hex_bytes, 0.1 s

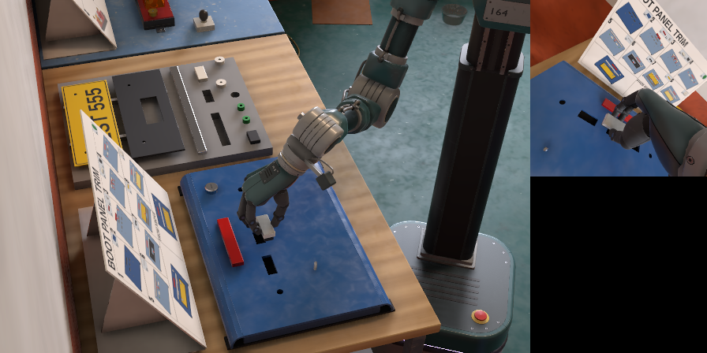R 10 1167 1117, 0 100 0, -96 0 -29, 20, tips 14 27 124, 24 62 125, 6 62 125, -10 43 56, -22 42 51. Base. Camera 1271, 1 68 73, 100 -1 0

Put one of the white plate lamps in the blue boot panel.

88B802857800800800F32800800800800800800800800800800800800800800800800800800
